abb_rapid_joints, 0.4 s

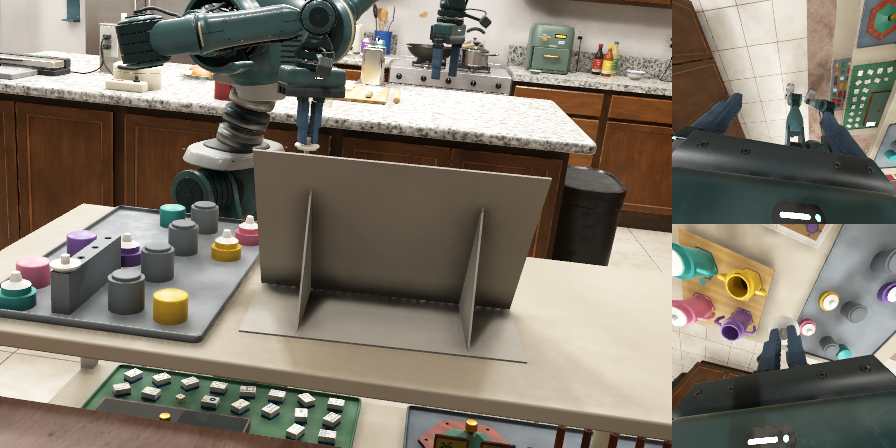R joints 75 81 -62 114 -87 103 68, 372 -392 235, -1 -1 -100, -58 -82 1, 11. L joints -23 127 34 117 123 -80 42, 372 282 310, 0 0 -100, 0 -100 0, 110. Torso joints 451. Base. Camera 1040 -1583 494, -43 85 -29, 88 47 8
T_ROB_R: MoveAbsJ [74.7,80.8,-62.3,114.0,-87.2,103.2,68.1], vmax, fine, tool0;
T_ROB_R: g_MoveTo 10.7;
T_ROB_L: MoveAbsJ [-22.5,127.1,33.6,117.2,122.9,-79.8,42.3], vmax, fine, tool0;
T_ROB_L: g_MoveTo 110.0;
Set_torso [450.8];
Set_base [0.0,0.0,0.0];

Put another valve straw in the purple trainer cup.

T_ROB_R: MoveAbsJ [80.7,63.9,-66.9,111.8,-88.5,105.7,82.4], vmax, fine, tool0;
T_ROB_R: g_MoveTo 0.0;
T_ROB_L: MoveAbsJ [-22.4,127.1,33.7,117.1,123.2,-80.0,42.2], vmax, fine, tool0;
Set_torso [449.3];
Set_base [0.1,-0.1,0.0];
